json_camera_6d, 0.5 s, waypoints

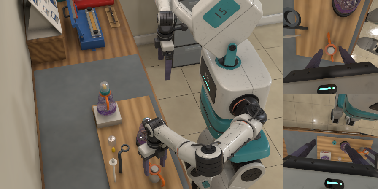R 100 -122 1872, 1 71 70, 18 69 -70, 128. L 53 307 1754, 1 71 70, 83 -40 39, 70. Camera 1533, -1 -72 -70
{"right": {"position": [0.100, -0.122, 1.872], "rotation": [0.984, -0.130, 0.120, 0.176, 0.687, -0.705], "gripper": 0.128}, "left": {"position": [0.053, 0.307, 1.754], "rotation": [-0.555, -0.578, 0.598, 0.832, -0.396, 0.390], "gripper": 0.070}}

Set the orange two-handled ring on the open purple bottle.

{"right": {"position": [0.100, -0.122, 1.871], "rotation": [0.984, -0.130, 0.120, 0.177, 0.687, -0.705], "gripper": 0.128}, "left": {"position": [0.054, 0.311, 1.756], "rotation": [-0.553, -0.580, 0.598, 0.833, -0.393, 0.389], "gripper": 0.030}}
